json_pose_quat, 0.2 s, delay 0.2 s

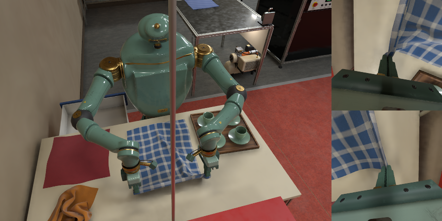R 639 -221 880, 21 0 -98, 98 -1 21, 3. L 639 87 879, 20 0 -98, -98 -2 -20, 3. Base. Camera 1129 -194 1774, -71 15 -69, 24 97 -2
{"right": {"position": [0.639, -0.221, 0.880], "rotation": [0.074, 0.706, 0.700, 0.074], "gripper": 0.003}, "left": {"position": [0.639, 0.087, 0.879], "rotation": [0.071, -0.711, 0.697, -0.069], "gripper": 0.003}, "base": [0.000, 0.000, 0.000]}

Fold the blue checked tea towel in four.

{"right": {"position": [0.670, -0.221, 0.854], "rotation": [0.068, 0.707, 0.701, 0.068], "gripper": 0.000}, "left": {"position": [0.670, 0.088, 0.853], "rotation": [0.067, -0.711, 0.697, -0.064], "gripper": 0.000}}
